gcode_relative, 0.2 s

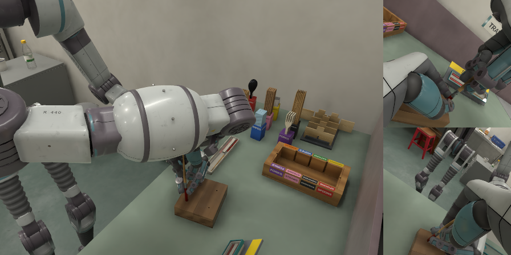R 577 237 151, 0 1 -100, -97 -22 -1, 0, tips 21 42 153, 24 70 155, 9 54 93. L 578 244 84, 47 -81 -35, -87 -50 -1, 0, tips 22 -45 153, 25 -69 155, 9 -56 78. Camera 976 -158 706, -56 59 -58, 73 68 0

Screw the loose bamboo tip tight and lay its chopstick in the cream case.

T1 G91 G1 X0.9 Y0.8 Z0.1 A0.0 B0.0 C-1.5 S0.0
T1 M100 (thumb) 0.0 1.3 0.0
T1 M100 (index) 0.6 -1.3 0.1
